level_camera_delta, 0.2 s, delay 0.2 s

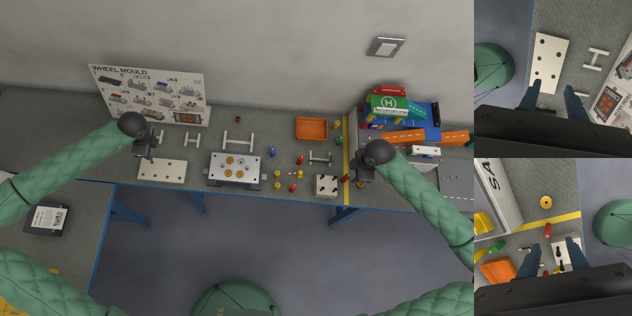R 432 1112 354, -1 100 0, -10 0 -99, 44. L -316 1076 429, 0 100 0, 10 0 99, 42. Base. Camera 1248, 0 94 35, 100 0 0

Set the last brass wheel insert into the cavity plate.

R564543499500500499500 L500500500500500500500 B500500500
